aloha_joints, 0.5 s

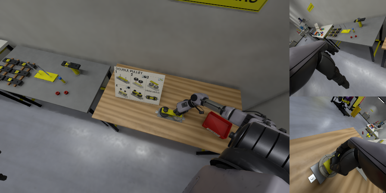R joints -25 43 84 88 -50 -86, 232 -452 970, -2 -1 -100, 55 83 -2, 30, tips 21 23 124, 22 68 125, 5 68 124, -12 43 55, -28 40 51. L joints 28 27 96 26 -87 3, 590 425 1311, 0 0 -100, -100 0 0, 96, tips 15 12 123, 26 -105 124, 5 -106 125, -16 -106 122, -40 -102 103. Torso joints 790. Base. Camera 205 -43 1882, 32 -30 -90, -69 -73 0
[0.496, 0.465, 1.673, 0.458, -1.513, 0.046, 1.00, 0.015, 0.012, 0.123, 0.026, -0.105, 0.124, 0.005, -0.106, 0.125, -0.016, -0.106, 0.122, -0.040, -0.102, 0.103, -0.444, 0.759, 1.471, 1.536, -0.872, -1.498, 0.31, 0.021, 0.023, 0.124, 0.022, 0.068, 0.125, 0.005, 0.068, 0.124, -0.012, 0.043, 0.055, -0.028, 0.040, 0.051, 0.790, 0.000, 0.000, 0.000]

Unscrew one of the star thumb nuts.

[0.502, 0.465, 1.667, 0.459, -1.512, 0.044, 1.00, 0.015, 0.012, 0.123, 0.026, -0.105, 0.124, 0.005, -0.106, 0.125, -0.016, -0.106, 0.122, -0.040, -0.102, 0.103, -0.038, 0.557, 1.207, 1.038, -1.699, -2.411, 0.15, 0.020, 0.062, 0.108, 0.021, 0.049, 0.118, 0.005, 0.053, 0.118, -0.012, 0.044, 0.055, -0.028, 0.040, 0.051, 0.790, 0.000, 0.000, 0.000]
